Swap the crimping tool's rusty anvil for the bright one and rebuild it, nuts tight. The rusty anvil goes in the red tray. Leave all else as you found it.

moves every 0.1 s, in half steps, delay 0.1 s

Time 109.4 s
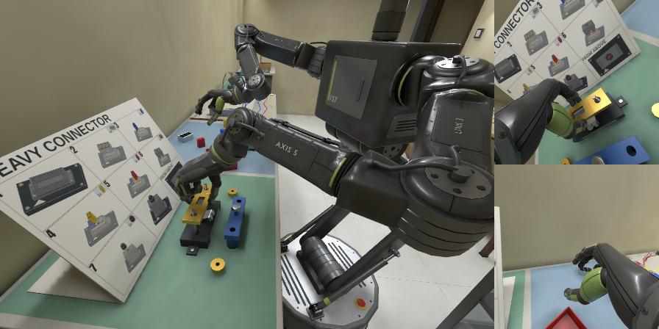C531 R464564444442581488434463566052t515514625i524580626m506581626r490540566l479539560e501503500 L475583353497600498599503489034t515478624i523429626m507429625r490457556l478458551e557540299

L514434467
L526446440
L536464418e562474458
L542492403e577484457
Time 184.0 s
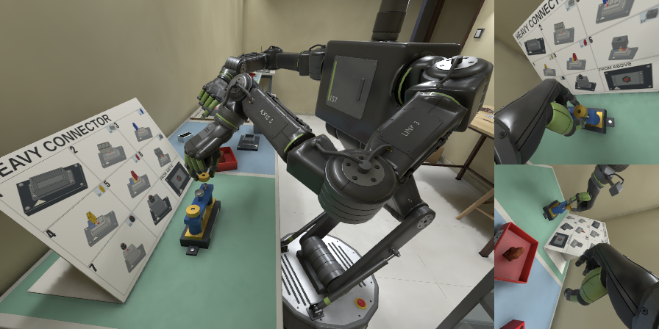C531 R465563444443581488497483402033t515513624i515580626m506543574r490540566l478539560e533523536 L475575365499600501589501546012t515472624i515436625m507456563r490458556l478459551e542547316

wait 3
L506498499
L509500500
L509504500
L504506500
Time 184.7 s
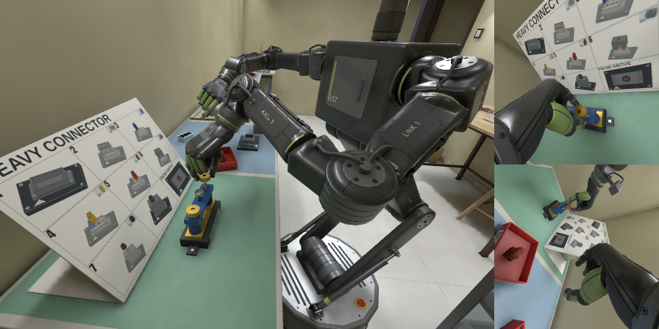C531 R465563444443581488497483402033t515513624i515580626m506543574r490540566l478539560e533523536 L476575365499600501589501546012t515472624i515436625m507455563r490457556l478459551e543548316

L503508496
L502506495
L502506495
L500506496
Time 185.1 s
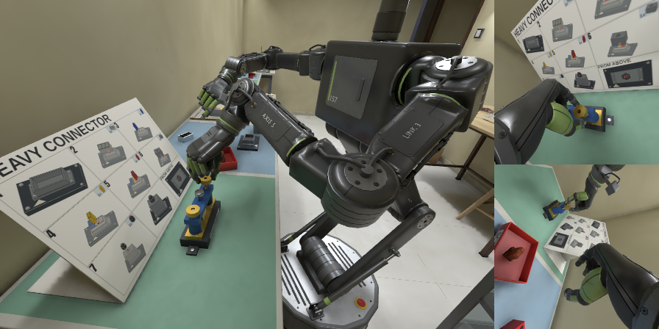C531 R465563444443581488497483402033t515513624i515580626m506543574r490540566l478539560e533523536 L476577364499600501589501546012t515472624i515436625m507455563r490457556l478459551e543549316

L501506497
L503506501
L504506500
L504506500
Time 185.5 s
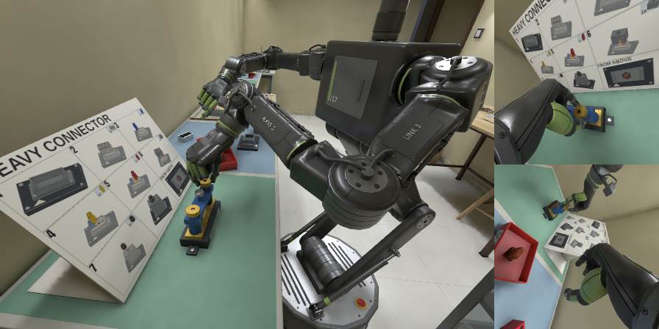C531 R465563444443581488497483402033t515513624i515580626m506543574r490540566l478539560e533523536 L476579364499600501588501547012t515473624i515436625m507455563r490457556l478459551e544550316

L503504498
hold
hold
hold
L502502499497550499500e523488467
